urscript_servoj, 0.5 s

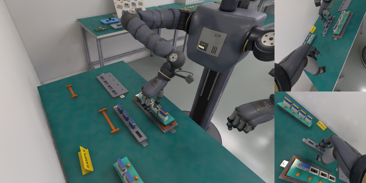R joints 98 14 -104 105 56 -85 106, 524 13 125, 3 0 -100, 99 -16 3, 19, tips 15 30 124, 24 64 126, 6 64 125, -10 41 63, -21 39 58. L joints 48 93 -42 126 100 -58 -9, 410 317 183, -1 1 -100, -74 67 1, 27, tips 15 -18 124, 15 -76 125, 7 -43 74, -10 -40 66, -21 -39 59. Torso joints 647. Base. Camera 919 356 646, -51 -57 -64, -75 66 1
servoj([1.7065, 0.2438, -1.8084, 1.8388, 0.9762, -1.4913, 1.8432]) # right
rq_move(206) # right
set_thumb([0.015, 0.030, 0.124]) # right
set_index([0.024, 0.064, 0.126]) # right
set_middle([0.006, 0.064, 0.125]) # right
set_ring([-0.010, 0.041, 0.063]) # right
set_little([-0.021, 0.039, 0.058]) # right
servoj([0.8367, 1.6168, -0.7402, 2.2048, 1.7467, -1.0056, -0.1613]) # left
rq_move(183) # left
set_thumb([0.015, -0.018, 0.124]) # left
set_index([0.015, -0.076, 0.125]) # left
set_middle([0.007, -0.043, 0.074]) # left
set_ring([-0.010, -0.040, 0.066]) # left
set_little([-0.021, -0.039, 0.059]) # left
set_torso([0.647])
set_base([0.000, 0.000, 0.0000])

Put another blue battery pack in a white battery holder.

servoj([1.6469, 0.3177, -1.8693, 1.6220, 0.9515, -1.2647, 1.6270]) # right
rq_move(205) # right
set_index([0.023, 0.063, 0.126]) # right
set_ring([-0.010, 0.041, 0.065]) # right
set_little([-0.021, 0.039, 0.060]) # right
servoj([0.8381, 1.6179, -0.7386, 2.2054, 1.7488, -1.0078, -0.1612]) # left
set_little([-0.022, -0.039, 0.060]) # left
set_torso([0.646])
set_base([0.000, 0.000, 0.0003])
